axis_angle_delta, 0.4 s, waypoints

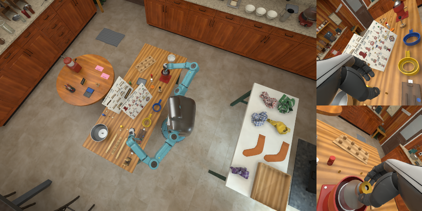R 277 -631 235, -1 0 -100, 61 -80 -1, 32, tips 15 24 125, 24 71 126, 6 70 126. L 474 262 337, 0 0 -100, -50 87 0, 28, tips 15 -26 124, 24 -68 125, 6 -68 125. Base. Camera 142 364 1762, 9 -30 -95, -98 -18 -3

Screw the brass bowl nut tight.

right position: 0.0 -0.1 0.0; rotation: -0.01 0.00 1.00 31.3; gripper: 3.8; thumb: 0.0 -0.3 0.0; index: 0.0 0.3 0.0; middle: 0.0 0.4 0.0
left position: 0.0 0.0 0.0; rotation: 0.98 -0.13 0.17 0.1
base: 0.0 0.0 0.0
